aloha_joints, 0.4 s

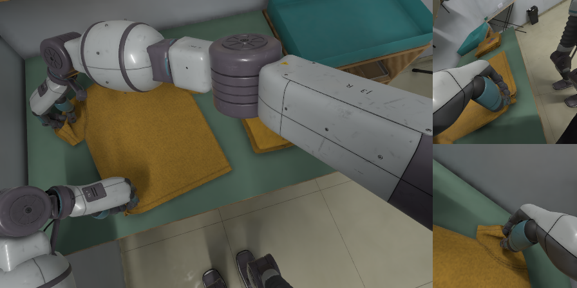R joints 73 -7 -83 40 94 -48 -52, 726 293 21, 0 0 -100, 7 100 0, 8, tips 21 51 153, 29 85 155, 6 73 154. L joints 2 25 -1 122 60 -93 -60, 398 203 53, 0 0 -100, -14 99 0, 0, tips 23 -48 152, 30 -67 153, 6 -55 151. Torso joints 553. Base. Camera 212 43 721, 34 -17 -93, -42 -91 2
[0.031, 0.438, -0.017, 2.134, 1.048, -1.624, -1.045, 0.00, 0.023, -0.048, 0.152, 0.030, -0.067, 0.153, 0.006, -0.055, 0.151, 1.266, -0.123, -1.453, 0.691, 1.635, -0.846, -0.910, 0.06, 0.021, 0.051, 0.153, 0.029, 0.085, 0.155, 0.006, 0.073, 0.154, 0.553, 0.000, 0.000, 0.000]

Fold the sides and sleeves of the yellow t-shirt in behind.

[0.033, 0.438, -0.016, 2.134, 1.049, -1.625, -1.044, 0.00, 0.024, -0.068, 0.144, 0.029, -0.053, 0.147, 0.007, -0.052, 0.150, 1.264, -0.127, -1.453, 0.681, 1.635, -0.846, -0.917, 0.00, 0.024, 0.076, 0.142, 0.029, 0.067, 0.150, 0.007, 0.064, 0.151, 0.553, 0.000, 0.000, 0.000]
